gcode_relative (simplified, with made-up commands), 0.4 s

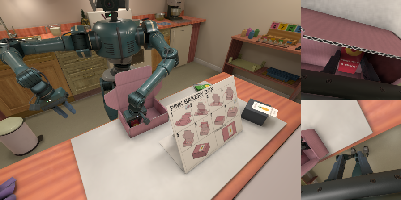R 436 -311 968, 3 35 -94, -6 -93 -35, 34. L 464 -18 832, -28 -6 -96, 21 -98 0, 50. Base. Camera 1026 -99 1426, -75 24 -61, 31 95 -1

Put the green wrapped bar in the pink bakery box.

T2 G91 G1 X-0.2 Y-0.5 Z6.4 A0.0 B0.1 C0.0 S56.6
